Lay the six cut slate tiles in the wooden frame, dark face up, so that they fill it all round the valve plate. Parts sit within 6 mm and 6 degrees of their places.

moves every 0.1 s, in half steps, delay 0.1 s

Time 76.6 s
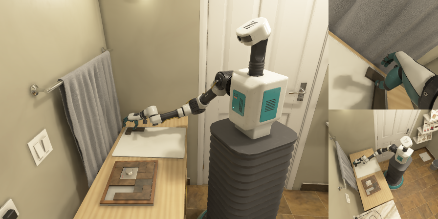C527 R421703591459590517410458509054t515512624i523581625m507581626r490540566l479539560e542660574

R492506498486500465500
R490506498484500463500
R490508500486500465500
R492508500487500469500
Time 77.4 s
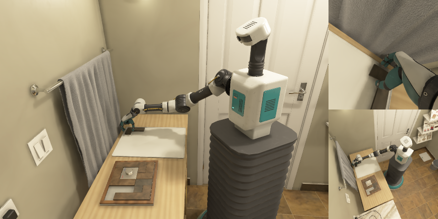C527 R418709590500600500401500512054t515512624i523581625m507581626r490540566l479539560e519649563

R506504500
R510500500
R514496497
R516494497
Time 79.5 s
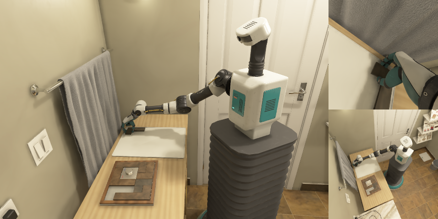C527 R420712590500600500401500512038t515524624i524576625m506577624r490540563l479539556e520651563

Rr500500497l500500498
hold
Rr500501497l500501498
hold
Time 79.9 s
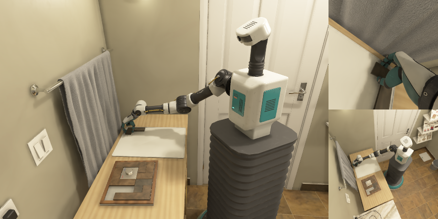C527 R420712590500600500401500513037t515524624i524576625m507577624r490540559l479539554e520651563

hold
R508486498r499501499l500501499
R508470496
R508448490500504500500
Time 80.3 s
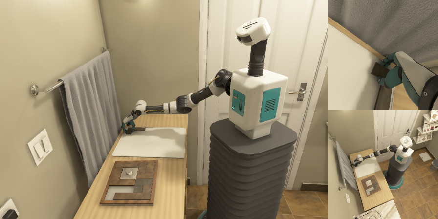C527 R421711590501600500401501513037t515523624i524575625m507576624r490541557l479541552e521651564

R513436475500512500500t504535487i498478495r500501499l500501499
R522438453502524498500
R531454430504534498500
R536476416504540498500
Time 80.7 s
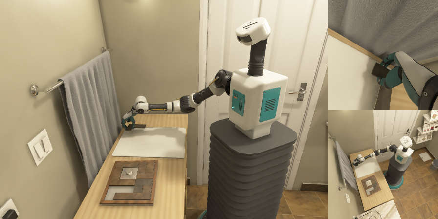C527 R424700584501600501403501525037t514523624i525574626m507576625r490542556l478542551e527653568

R538492412504544498500
R536500414504544496500
R532502420504540498500t506535486r500501500
R523502441504530498500
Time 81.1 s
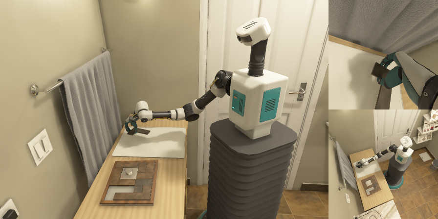C527 R431699566503600503415501553037t514523624i525574626m507576625r490542556l478542551e531663559

R516502463502518498500
R507498484502508498500
R504496494
hold
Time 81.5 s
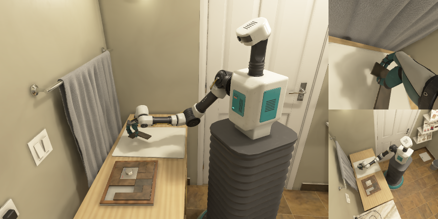C527 R434699560503600504422500563037t516523624i525575626m507576625r490543556l478542551e531667549

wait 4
R502496498
hold
hold
hold
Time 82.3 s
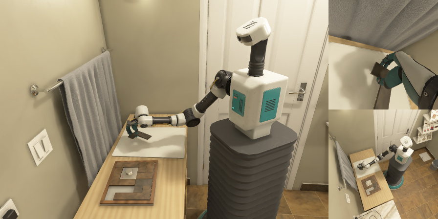C527 R434700559504600504422500563037t516523624i525575626m507576625r490543556l478542551e531667549

B500500503
B501500512
B502501525
B502502538
B503502549
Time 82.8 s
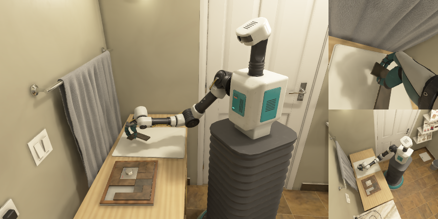C527 R431700553503600504420500560037t516523624i525575626m507576625r490543556l478542551e528667546

B503502559
B504503568
B504503574
B504503575
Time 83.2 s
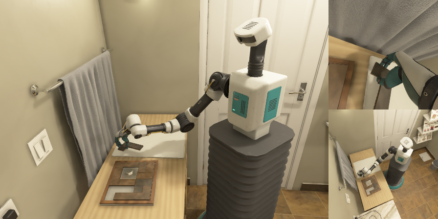C527 R421700522503600505411500545037t516523624i525575626m507576625r490543556l478542551e518667532

B504503575
B504503574
B504503569
B504502561
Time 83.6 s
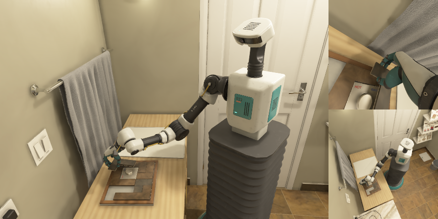C527 R415700480502600505403500524037t516523624i525575626m507576625r490543556l478542551e508667512

B503502552
B502502542
B502501529
B501500516
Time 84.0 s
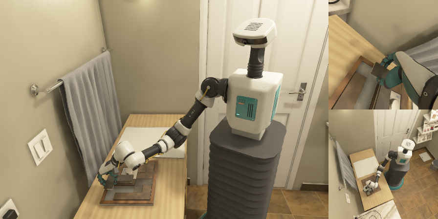C527 R417700451501600506400500508037t516523624i525575626m507576625r490543556l478542551e504667496

hold
hold
hold
hold
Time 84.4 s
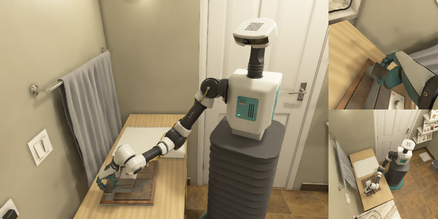C527 R418700445501600506400500505037t516523624i525575626m507576625r490543556l478542551e503667494

hold
R502504496500502500500
R502514494i496478494
R502524492498504500500
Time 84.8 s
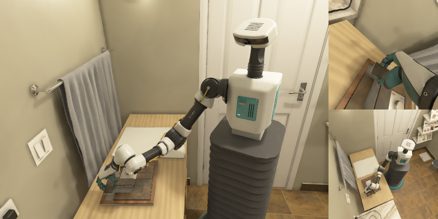C527 R418700446501600506400500505037t516523624i525575626m507576625r490543556l478542551e503667493

R502528494
R502520496500502500500
R502508500
hold
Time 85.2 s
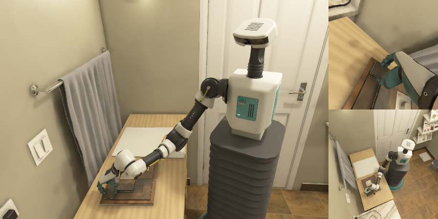C527 R418706444501600505400501508037t516523624i523575626m507575625r490543556l478542551e505668491

hold
hold
hold
R502500500t502527491i499483496m499488497
R502502500500498498500t501510498i500494499m500496499
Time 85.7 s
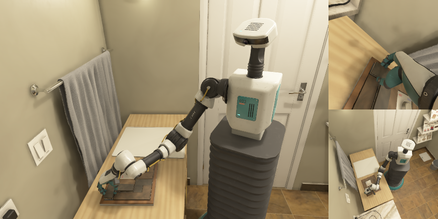C527 R418707444501600505400500508037t516523624i523575626m507575625r490543556l478542551e505668491

R502500500t500499500i500501500m500501500
Rt500497500i499503500m500503500
Rt500495500i499505500m500505500
Rt500488500i500508500m500509500r500499502l500498504
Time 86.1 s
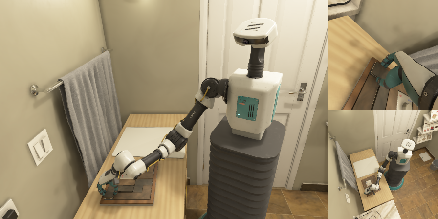C527 R418707444502600505400501507041t516521624i523577626m506577625r490543556l478542551e505667491

Rt499487500i501504500m500504500r500498506l500499503
Rt499488500i501500500m500499500r500498506l501498506
Rt499487500i501504500m500503501r500500502l501499504
R502488500t500478499i500514500m500514501r500500502l500500503
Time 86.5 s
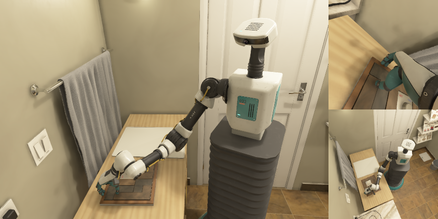C527 R418707444502600505400502507058t515510624i523583626m506583625r490541561l478540555e505667491

R504474500t500479498m500514500r500500502l500500502
R510452504498498504500t500493499i500509499
R520436509496498508500t500505501r500500502
R541428518491500516500r500500502l500500501
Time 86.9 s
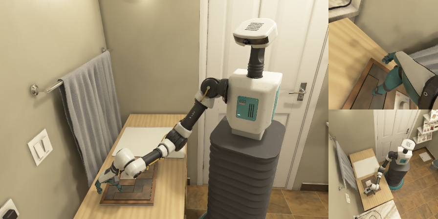C527 R418703444501600504400501507092t515489623i524596626m507596626r490541564l478539558e504667492

R559426525487500525500t500505501
R582426534485500531500
R596422542482500537500
R604424543480498541500
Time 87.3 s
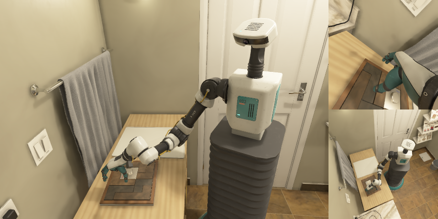C527 R429688449484599496401484507086t515496624i524597625m507597625r490541565l478539559e510671508

R604430543478498541500
R590440536482500535500
R561456523487500525500
R535474510493500512500
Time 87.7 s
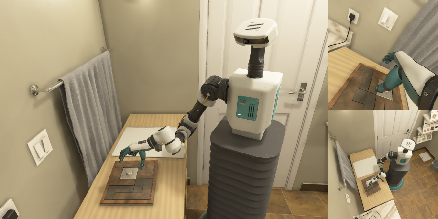C527 R449673457457589482410458510085t515497624i524597625m507597625r490541566l478539559e524673530

hold
R504496498500500502500
hold
R502498498
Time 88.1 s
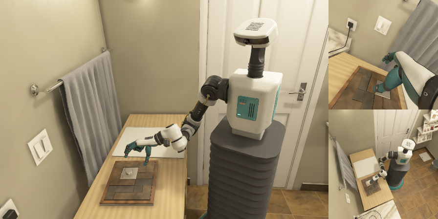C527 R453670459452585480412453512085t515497624i524597625m507597625r490541566l478539559e528673533

hold
hold
hold
hold
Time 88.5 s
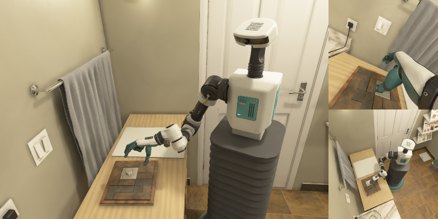C527 R453670459451585480413453512085t515497624i524597625m507597625r490541566l478539559e528673533

hold
hold
hold
hold
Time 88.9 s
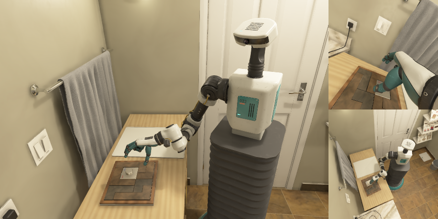C527 R453670459452585480413453512085t515497624i524597625m507597625r490541566l478539559e528673533

done
